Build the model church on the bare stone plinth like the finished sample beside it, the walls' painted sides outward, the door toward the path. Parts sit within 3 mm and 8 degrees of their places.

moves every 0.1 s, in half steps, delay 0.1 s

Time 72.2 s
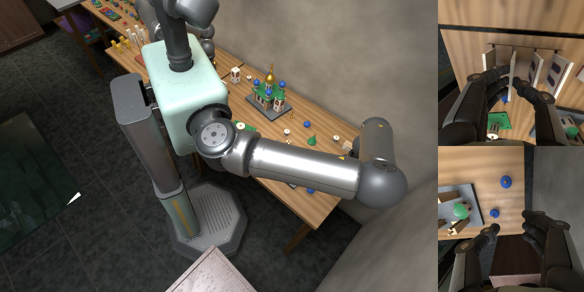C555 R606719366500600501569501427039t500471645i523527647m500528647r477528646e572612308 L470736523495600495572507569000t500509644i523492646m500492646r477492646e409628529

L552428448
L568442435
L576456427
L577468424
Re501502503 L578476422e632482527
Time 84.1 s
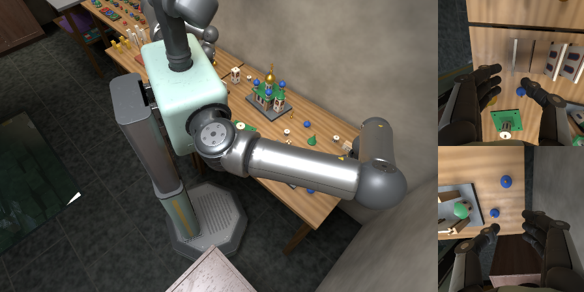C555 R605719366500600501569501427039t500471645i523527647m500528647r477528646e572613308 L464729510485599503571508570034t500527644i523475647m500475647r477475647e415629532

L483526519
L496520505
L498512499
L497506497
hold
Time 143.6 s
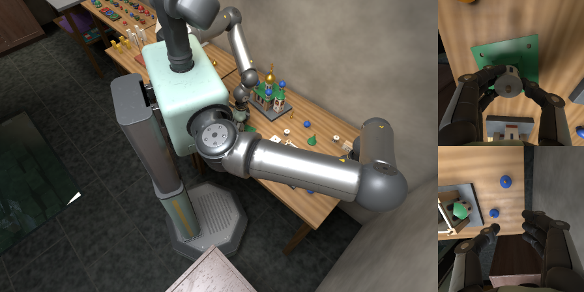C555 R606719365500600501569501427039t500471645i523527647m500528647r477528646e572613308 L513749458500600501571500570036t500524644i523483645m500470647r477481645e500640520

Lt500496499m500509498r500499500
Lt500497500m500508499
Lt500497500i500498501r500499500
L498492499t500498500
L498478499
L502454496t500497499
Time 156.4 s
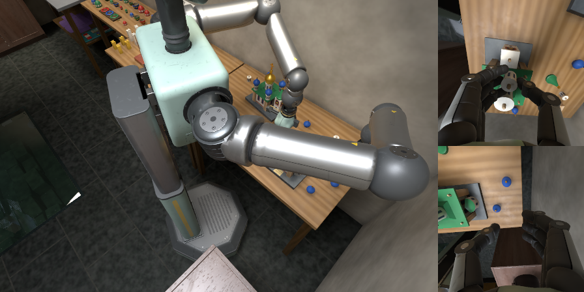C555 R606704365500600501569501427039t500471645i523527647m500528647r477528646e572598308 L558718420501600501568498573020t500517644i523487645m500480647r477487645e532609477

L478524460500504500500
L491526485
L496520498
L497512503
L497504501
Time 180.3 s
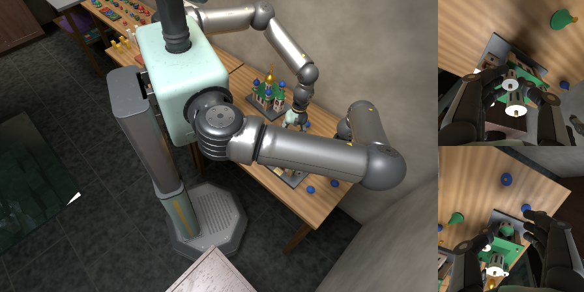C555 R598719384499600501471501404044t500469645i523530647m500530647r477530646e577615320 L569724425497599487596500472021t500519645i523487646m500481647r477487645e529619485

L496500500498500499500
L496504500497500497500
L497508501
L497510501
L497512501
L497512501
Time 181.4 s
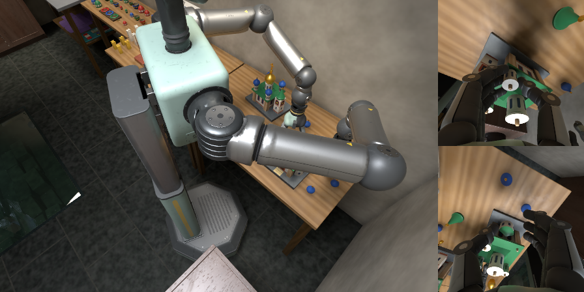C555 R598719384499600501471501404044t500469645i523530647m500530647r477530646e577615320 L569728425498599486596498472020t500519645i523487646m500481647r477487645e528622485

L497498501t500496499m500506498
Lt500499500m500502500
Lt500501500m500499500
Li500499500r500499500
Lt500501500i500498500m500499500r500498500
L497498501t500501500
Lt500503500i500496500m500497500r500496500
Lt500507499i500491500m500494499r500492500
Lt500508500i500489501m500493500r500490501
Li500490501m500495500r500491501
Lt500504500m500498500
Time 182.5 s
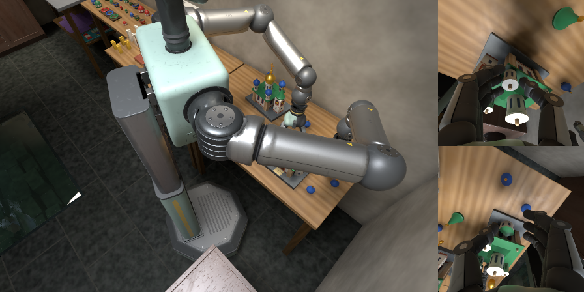C555 R598719384499600501471501404044t500469645i523530647m500530647r477530646e577615320 L569728425498599486596498473030t500523645i523481646m500476647r477481645e528622485

R496498498t500498500i500502500m500502500r500502500 L497496501t500501500i500498501m500501500r500498501
R491502490500502500500t500494500i500506500m500505500r500505500 L497484501t500503499i500496500m500498499r500496500e503486497
R481510479500506500500t500491500i500509500m500508500r500509500 L494468504t500504500i500496500r500496500
R468536463500516500500t500490500i500510500m500509500r500510500 L484452517503500499500
R459562453500524500500i500507500m500507500 L469444537504500500500t500502500m500498500
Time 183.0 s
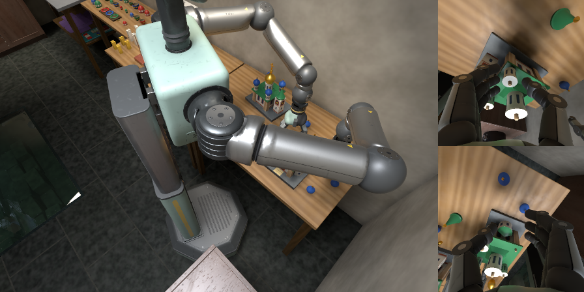C555 R596720381499600501469501405051t500465645i523534647m500534647r477534646e576615318 L569725425498599486596498473040t500529645i523472647m500472646r477472647e528619486

R461580458500526500500 L454450563505500498500
R473582471500524500500 L442466582507500499500
R485566485500518500500 L436482592509500499500
R493544497501510498500 L434490592509500499500
R498526499 L434492592509500499500e449478559
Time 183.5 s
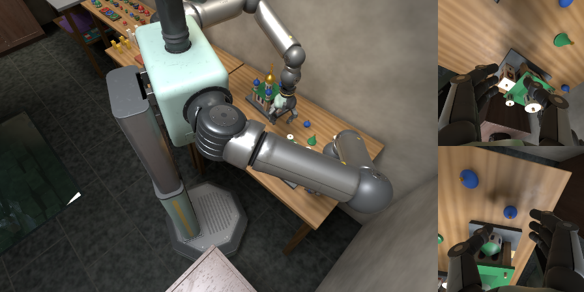C555 R589740372499600501450500413064t500458645i523540647m500540647r477541646e572626312 L557715442500600492596498473044t500531645i523470647m500470646r477470646e519610503

R497514501 L433494587509500499500
L439504579509500499500
L447514569506500500500
R500496500 L468518545504500500500
L481520525
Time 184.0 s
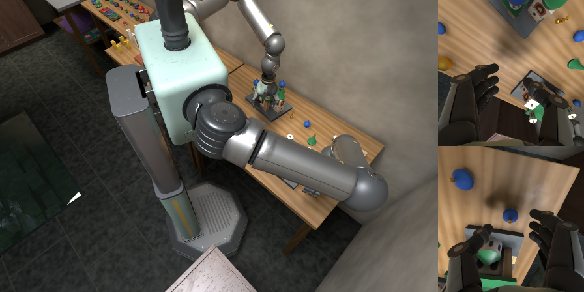C555 R588744372500600501449501414065t500458645i523540647m500540647r477541646e572628313 L540715464501600499596499472044t500531645i523470647m500470646r477470646e505607518

L492516508
L497510501
hold
hold
L496500500
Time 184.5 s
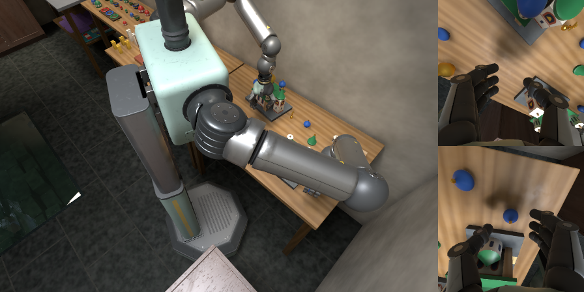C555 R589744372500600502449501414065t500458645i523540647m500540647r477541646e572628313 L538719468501600500596499473044t500531645i523470647m500470646r477470646e503609520

hold
hold
hold
L499498497
hold
hold
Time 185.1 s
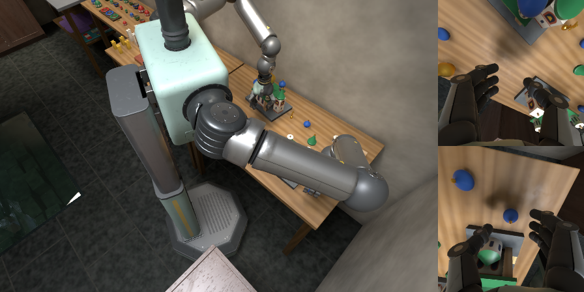C555 R589744372500600501449501414065t500458645i523540647m500540647r477541646e572628313 L538719467501600500596499473044t500531645i523470647m500470646r477470646e503609520

hold
R497506501t500504500i500496500m500497500r500496500
R497516501t500507500i500493500m500493500r500493500
R498532499t500510500i500490500m500490500r500490500
R498544499498500499500t500512500i500489500m500488500r500488500
R497542501t500512500i500488500m500488500r500488500
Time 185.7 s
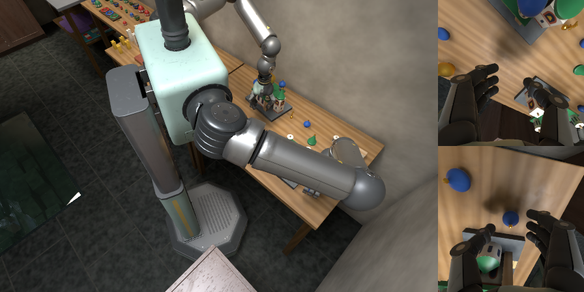C555 R589749372500600501449501414052t500464645i523534647m500534647r477534646e572630314 L538719467501600500596500473044t500531645i523470647m500470646r477470646e503609520

R498532499500500500500t500501500i500499500m500499500r500500501
R498522499t500505499i500497499m500497499r500498500
R496514498t500502500i500498500m500498500r500499500
R496508498t500505500i500495500m500495500r500494500
R498506499t500504500m500496500
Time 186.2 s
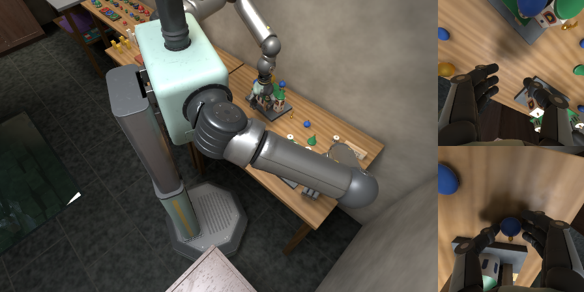C555 R589756372499600501449500414037t500472645i523527646m500527646r477528647e572635317 L538719467501600500596500473044t500531645i523470647m500470646r477470646e503609520

Rt500501500i500501500m500500499r500500499
Rt500504498i500500499m500498499r500500499
Rt500506498i500499499m500497499r500499499
hold
R498494499t500505499i500497500m500495499r500497500
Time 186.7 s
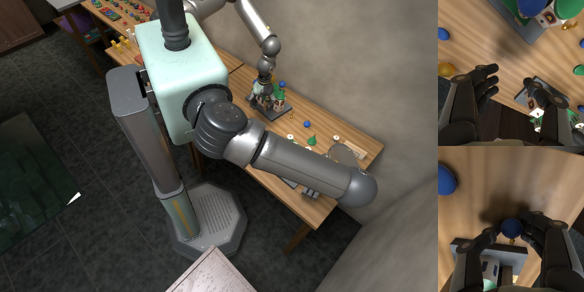C555 R589757372499600501449500414032t500475644i523524646m500525646r477524646e572636318 L538719467501600500596500473044t500531645i523470647m500470646r477470646e503609520

R498482499m500494499
R498466499500498500500m500493499
R492438503500494500500t500504499i500498500
R485412511500490500500r500499500
R476400522500484500500t500505499m500493498
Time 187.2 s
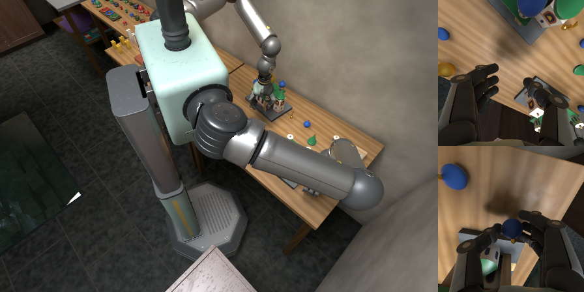C555 R588747373499600501451501413032t500476644i523521646m500525647r477521646e572631315 L538719467500600500596500473044t500531645i523470647m500470646r477470646e503609520

R465400531500480500500r500499500
R454406542500478500500m500492498
R446416551499478502500r500499500
R439424557499478502500
R434428564500476500500e523458559
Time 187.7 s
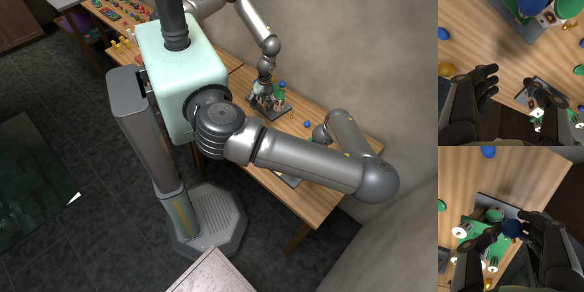C555 R577722383500600501469501405031t500476644i523520646m500525647r477520646e574620314 L538719467501600500596500473044t500531645i523470647m500470646r477470646e503609520

R429438566500476500500e524448573
R428444568497476501500e520446586
R428460568497478501500e515456595
R427480567500482500500e509478593
R442512552500486500500e503512577
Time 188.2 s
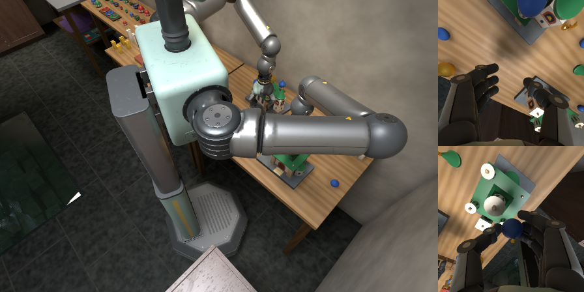C555 R560708399500600500489500401031t500476644i523520646m500525647r477520646e579608335 L538719467501600500596499473044t500531645i523470647m500470646r477470646e503610520

R461538536499488502500e500528556 Le502502501
R480544516501492503500
R492536503502496501500
R496524498
R497512497
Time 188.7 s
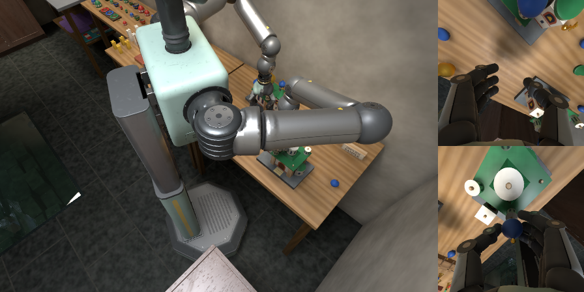C555 R550716408499600500498500400031t500476644i523520646m500525647r477520646e580613348 L538719468501600500596499473044t500531645i523470647m500470646r477470646e503610520

R497504497
L498500499
hold
hold
hold
R499504502496500498500
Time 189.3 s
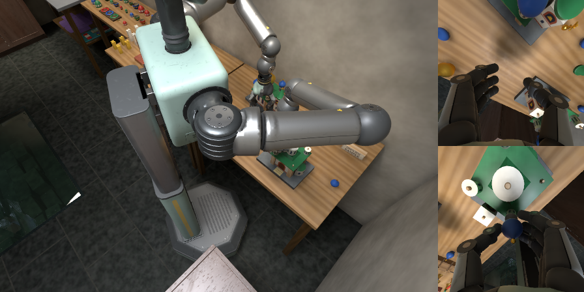C555 R550718408499600501498501400031t500476644i523520646m500525647r477520646e579614348 L538719468501600500596499473044t500531645i523470647m500470646r477470646e503610520

R498508504493500497500
R497510503493500497500
R497510501
R499512497
R499512497
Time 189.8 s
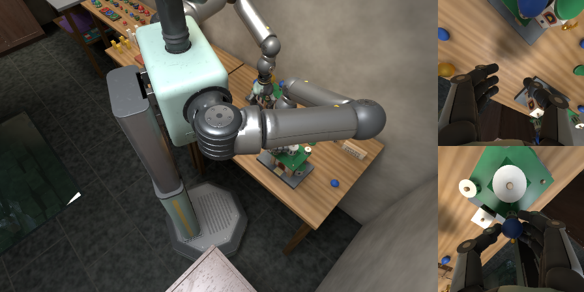C555 R550720408501600496498496400031t500476644i523520646m500525647r477520646e579615353 L538719468501600500596499473044t500531645i523470647m500470646r477470646e503610520

R499510497
R498508499
hold
hold
R499498497
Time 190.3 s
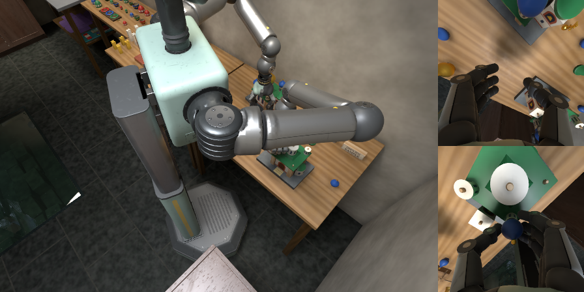C555 R550723408500600496498496400030t500477644i523520646m500525647r477520646e579617353 L538719467501600500596499473044t500531645i523470647m500470646r477470646e503610520

hold
hold
hold
Rt500502500m500496499
R498498499t500499500m500499500
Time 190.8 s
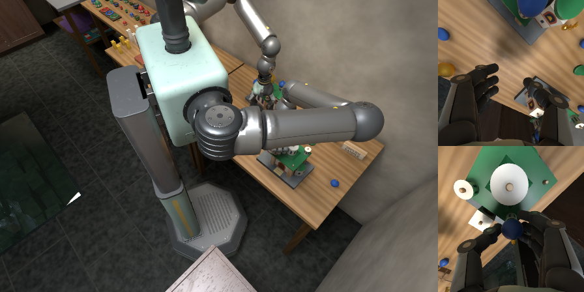C555 R550723408501600496498496400030t500477644i523520646m500525647r477520646e579617353 L538719468501600500596499473044t500531645i523470647m500470646r477470646e503610520

Ri500501500m500501500r500501500
Rm500501500
Rt500499500i500502500m500501500r500502500
Ri500502500m500501500r500502500
Rt500495500i500506500m500505500r500506500
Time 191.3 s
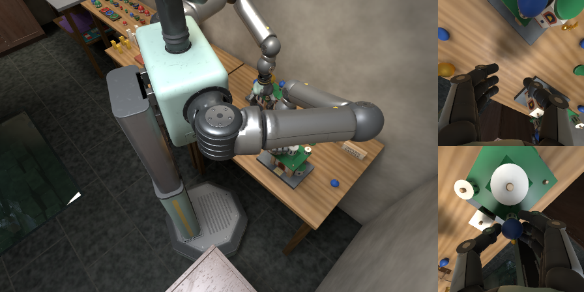C555 R550723408501600496498496400033t500475644i523521646m500527647r477521646e579617353 L538719468501600500596499473044t500531645i523470647m500470646r477470646e503610520

Rt500491501i500510501m500508500r500510501
Ri500510501m500507500r500510501
Rm500503500
hold
R498492499t500497500i500502500r500502500
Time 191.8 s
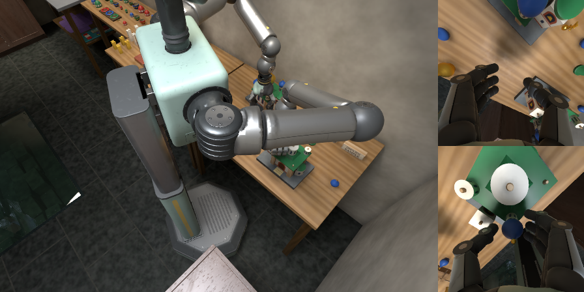C555 R550723408501600496498496400048t500468645i523531647m500533647r477531647e579617353 L538719468501600500596499473044t500531645i523470647m500470646r477470646e503610520

R498478499t500496500i500503500m500502500r500503500
R502460501500504500500
R507442503501516503500e503460488
R528438510502530505500e502442486 Le504498500
R561450521502548510500e502448479
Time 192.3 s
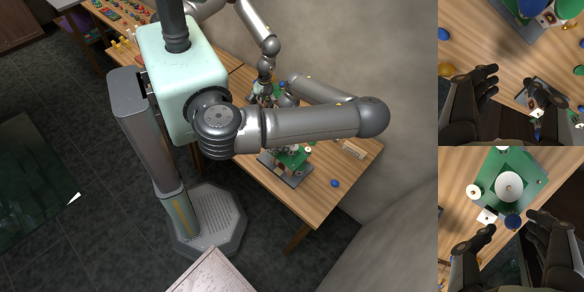C555 R551715409500600497493497400053t500464645i523534647m500535647r477534647e579612352 L538719468501600500596499473044t500531645i523470647m500470646r477470646e503610520

R585470531504564512500
R598488536508576512500
R598504534511582511500
R595510531511586511500
R592512529513588510500
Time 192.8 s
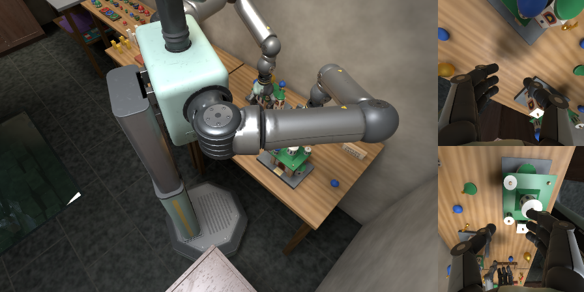C555 R576709419489599507431497428054t500464645i523535647m500535647r477534647e580608346 L538719468501600500596500473044t500531645i523470647m500470646r477470646e503610520

R585514531515588506500
R581516529516588502500
R580516531518586499500 L498498499
R580518531517586496500
R578522530515588495500
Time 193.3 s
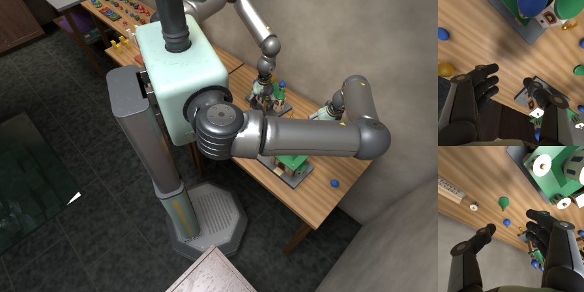C555 R600713428498596528400498502054t500464645i523535647m500535647r477534647e579619341 L538719467501600500596499473044t500531645i523470647m500470646r477470646e503610520

R578530532516588494500
R577536534515586489500
R577546534512586488500
R572560534510584487500
R560572532508576486500
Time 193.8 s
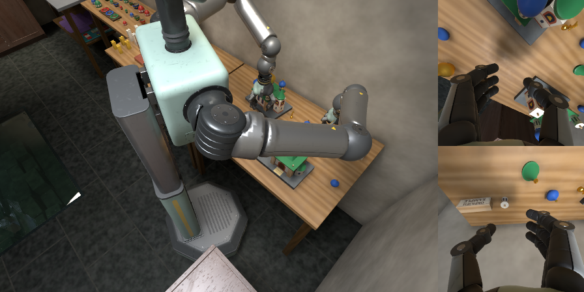C555 R623724437529592528434498575054t500463645i523535647m500535647r477534647e577632348 L538719467501600500596499473044t500531645i523470647m500470646r477470646e503610520

R540576523504562486500
R522568514503548488500
R508550508501530492500
R499530502500516494500
R497516501
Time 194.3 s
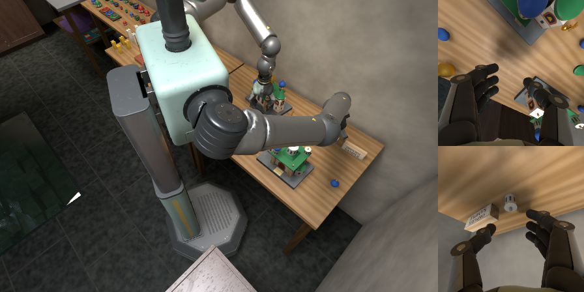C555 R632741441545588513473499596054t500463645i523535647m500535647r477534647e568645368 L538719468501600500596499473044t500531645i523470647m500470646r477470646e503610520

R498508499
hold
hold
hold
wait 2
R495496496
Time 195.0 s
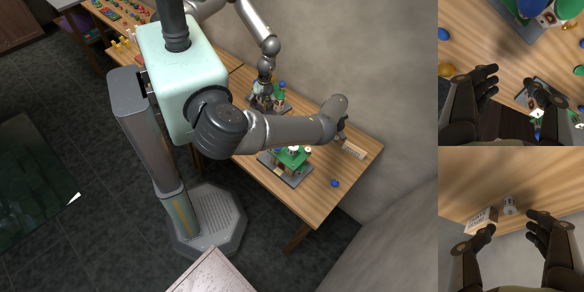C555 R632744442547587512476499597054t500463645i523535647m500535647r477534647e566647371 L538719468501600500596499473044t500531645i523470647m500470646r477470646e503610520

hold
hold
hold
R497504497t500503500i500497500m500497500r500497500
R495512496t500507500i500493500m500493500r500493500
R495524496t500510500i500490500m500490500r500490500
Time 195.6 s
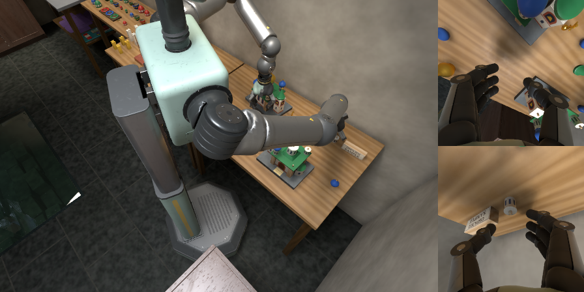C555 R632744441547587512476499597053t500464645i523534647m500535647r477534647e566647370 L538719468501600500596499473044t500531645i523470647m500470646r477470646e503610520

R499534497t500512500i500488500m500488500r500488500
R498532499t500513500i500488500m500488500r500488500
R497524497t500504500i500499500m500499500r500499500
R497516497t500505498i500497499m500497499r500497499
R497510497t500502500i500498500m500498500r500498500
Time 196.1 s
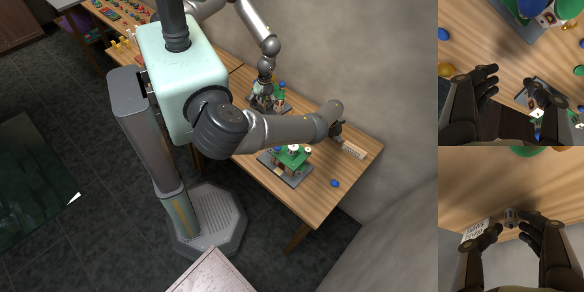C555 R631752441547588512476499597027t500476645i523521647m500521647r477521647e562651375 L538719468501600500596499473044t500531645i523470647m500470646r477470646e503610520

R497506497t500505500i500495500m500495500r500495500
R497504497t500499500m500500501
Rt500501500i500500499m500499500r500500499
Rt500504498i500499499m500498499r500500499
Rt500510497i500496499m500494498r500496499
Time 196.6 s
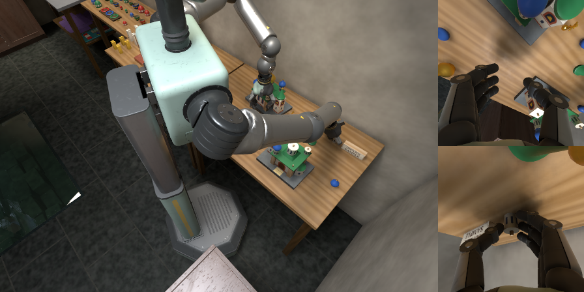C555 R631755441547588512476499597024t500479645i523518647m500520647r477518647e560652377 L538719468501600500596499473044t500531645i523470647m500470646r477470646e503610520

hold
R497494497m500494498
R497482497m500492498
R495466496500498500500i500498500m500491498r500498500
R489444489500490500500m500490497e542468452
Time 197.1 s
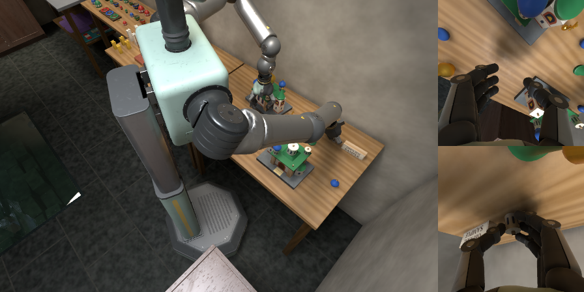C555 R631754441547587512476499597020t500483644i523514646m500521647r477514645e561652376 L538719468501600500596499473044t500531645i523470647m500470646r477470646e503610520

R482428482500482500500t500506498e550458428
R469420470500476500500
R452418458499470502500
R439424449499464502500
R432432444500460500500
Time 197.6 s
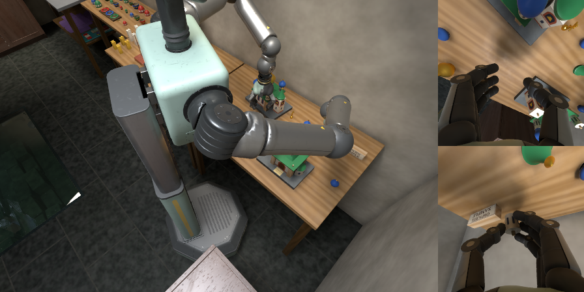C555 R625735436544587520459500591020t500483644i523512646m500521647r477512645e573641353 L538719468501600500596499473044t500531645i523470647m500470646r477470646e503610520

R424440438500456500500
R422450437499454502500
R420454437499452502500e492460399
R418458436499452502500e485460401
R417462433499452502500e475470403
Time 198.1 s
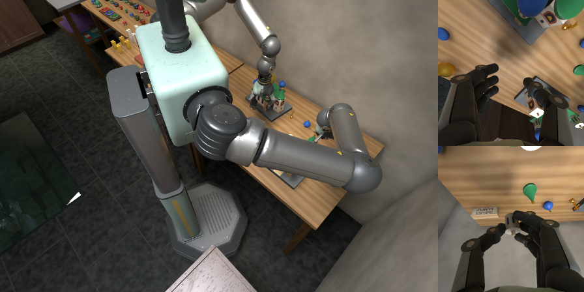C555 R606720420533587536426500567020t500483644i523512646m500521647r477512645e575631322 L538719467501600500596499473044t500531645i523470647m500470646r477470646e503610520

R417466433499452502500e469472407
R416472432499454502500e464474414
R413478433500456500500e459478416
R413490433500458500500e457482426
R417504435499462502500
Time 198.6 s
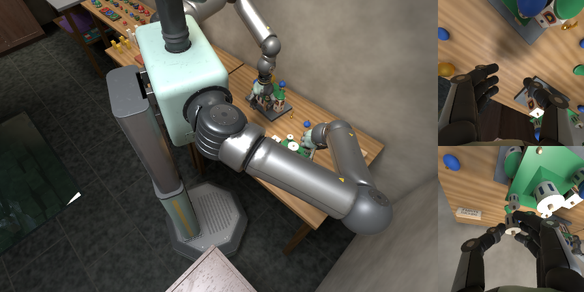C555 R583711402515587546405501531020t500483644i523512646m500521647r477512645e566623297 L538719467501600500596500473044t500531645i523470647m500470646r477470646e503610520

R432526446499468502500
R449548461500474500500
R470550479500482500500
R489538491499490502500
R496524498
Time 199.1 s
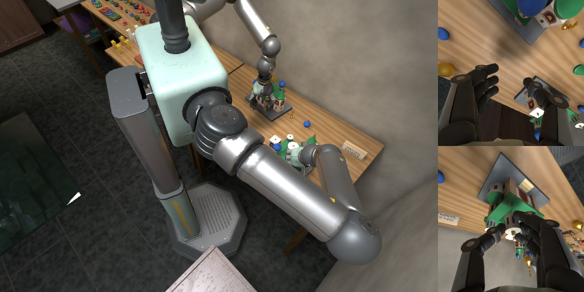C555 R567719389502587549400501504020t500483644i523512646m500521647r477512645e557624286 L538719467501600500596499473044t500531645i523470647m500470646r477470646e503610520

R496514498500498500500
R496506498t500506499m500489497
hold
hold
hold
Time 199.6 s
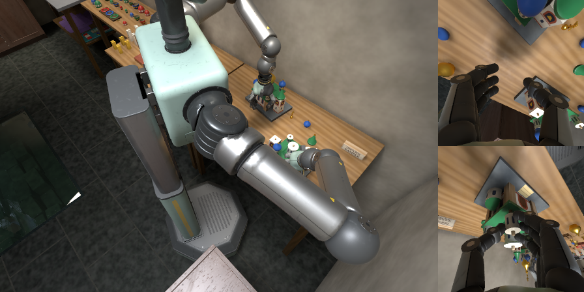C555 R567723389501587549400500501020t500483644i523512646m500521647r477512645e557626286 L538719467500600500596500473044t500531645i523470647m500470646r477470646e503610520

R499500502i500499500m500491498r500499500
Rt500504499r500499500
Rt500503499i500501500m500492498r500501500
R500500500502500505500t500502499
R502504501502500510500t500501500i500502501m500493498r500502501
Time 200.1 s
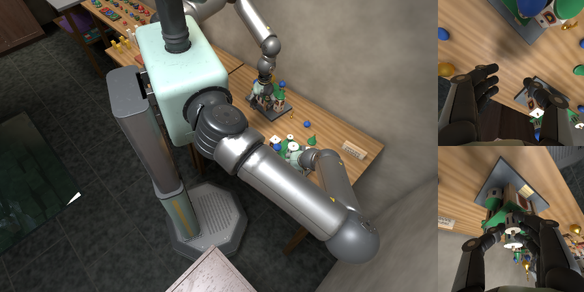C555 R567723389501587549400500501020t500483645i523512646m500521648r477512645e558626286 L538719467500600500596500473044t500531645i523470647m500470646r477470646e503610520

R504504502501500509500
R501504503501500507500t500503499i500501500m500492497
R499506502m500494498
R497510501t500503499
R498510499
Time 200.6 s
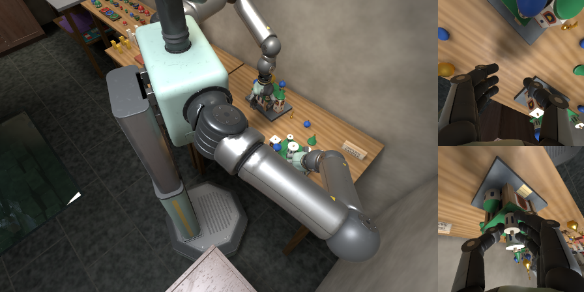C555 R568725389495586550400493501021t500481645i523514646m500519647r477514646e558626287 L538719467500600500596500473044t500531645i523470647m500470646r477470646e503610520

R498510499t500504498m500494498
R498510499m500493498
R497508501t500505498
Rt500506498i500499500m500492498r500499499
R498500499t500507498i500498500m500491498r500498499
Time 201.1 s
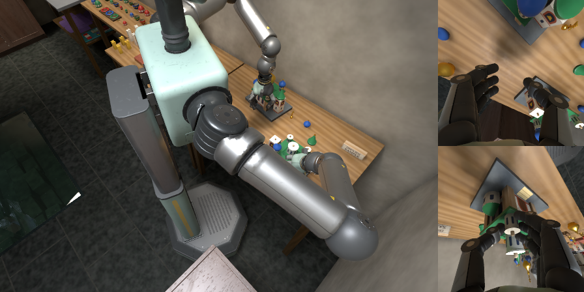C555 R568728389495586550400493501020t500482645i523514646m500520647r477514646e559628288 L538719467501600500596500473044t500531645i523470647m500470646r477470646e503610520

Rt500508498m500490497r500497499
hold
Rt500504499m500493498r500499500
R497498501t500501500i500501500m500498500r500501500
Rt500499500m500501500r500502500
Rt500499500i500502500r500503500
Rt500498499i500502500
Ri500503500m500501499r500503500
Rt500495499i500505500m500504499r500504500
Rt500492500i500510500m500507499r500510500
